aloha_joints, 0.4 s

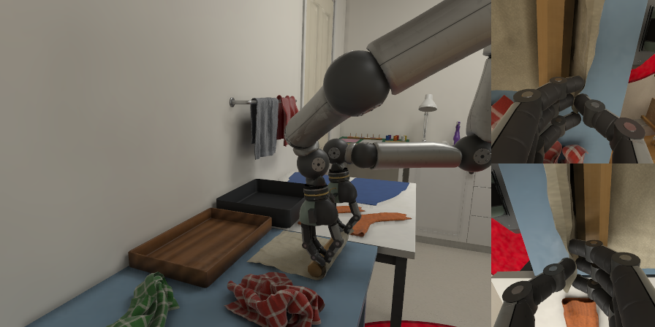R joints 5 -1 -18 89 16 -103 6, 446 -126 63, -15 1 -99, 99 -5 -15, 0, tips 0 -6 143, 23 3 145, 0 10 147, -23 4 145. L joints 60 16 -93 72 -75 -17 141, 459 78 63, -15 1 -99, -99 5 15, 0, tips 0 10 145, 23 2 145, 0 -6 148, -23 4 144. Torso joints 901. Camera 283 869 448, 43 -88 -19, -90 -44 0
[1.051, 0.283, -1.621, 1.252, -1.310, -0.293, 2.458, 0.00, 0.000, 0.010, 0.145, 0.023, 0.002, 0.145, 0.000, -0.006, 0.148, -0.023, 0.004, 0.144, 0.093, -0.020, -0.316, 1.555, 0.278, -1.794, 0.096, 0.00, 0.000, -0.006, 0.143, 0.023, 0.003, 0.145, 0.000, 0.010, 0.147, -0.023, 0.004, 0.145, 0.901]

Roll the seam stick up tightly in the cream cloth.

[1.119, 0.158, -1.704, 0.972, -1.324, -0.080, 2.336, 0.00, 0.000, -0.001, 0.140, 0.023, 0.004, 0.144, 0.000, 0.004, 0.144, -0.023, 0.003, 0.144, 0.228, -0.061, -0.269, 1.368, 0.260, -1.850, 0.073, 0.00, 0.000, 0.000, 0.140, 0.023, 0.002, 0.144, 0.000, 0.002, 0.145, -0.023, 0.004, 0.145, 0.902]
